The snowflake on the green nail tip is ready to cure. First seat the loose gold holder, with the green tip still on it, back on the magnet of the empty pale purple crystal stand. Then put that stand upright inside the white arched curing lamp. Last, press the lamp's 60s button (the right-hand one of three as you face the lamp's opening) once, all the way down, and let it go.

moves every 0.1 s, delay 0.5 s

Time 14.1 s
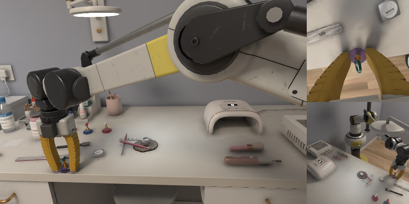C519 R431594379500600500600500491033e520504318

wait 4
R500495501
R500488501
R500476500
R502467500
R511467502
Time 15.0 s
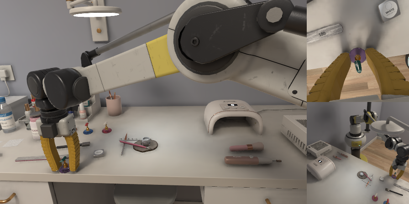C519 R431594379500600500600500491033e520504318

R522471505
R535482509
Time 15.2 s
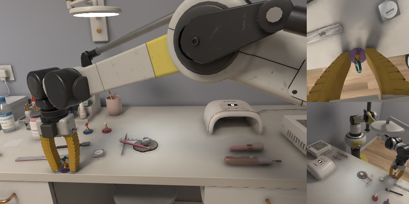C519 R431593379500600500600500491033e520503318

R546492511
R552498513
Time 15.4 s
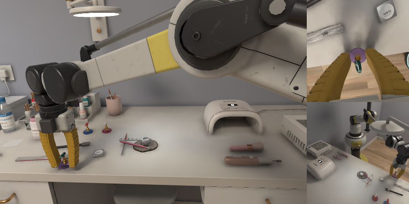C519 R431587379500600500600500491033e521500318

R552500513
R551500513
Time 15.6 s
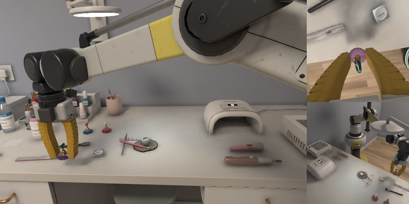C519 R434581380500600500600500491033e524493317

R552500513499501499500
R552500513
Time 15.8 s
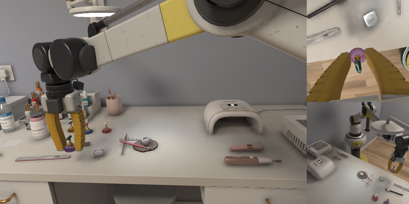C519 R442577382500600501600501491033e530484317

R552500513
R553500513
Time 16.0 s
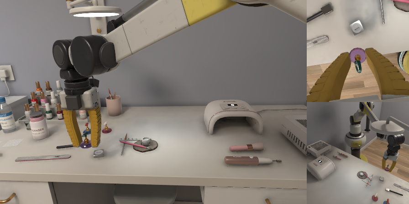C519 R453577385499600500600501491033e536478317

R553500513
R551500513
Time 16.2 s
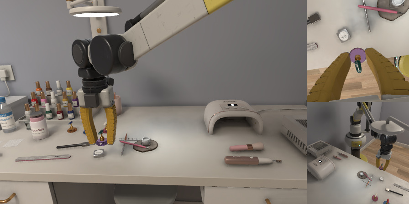C519 R464577388499600500600501491033e541473318

R552500513
R553500514
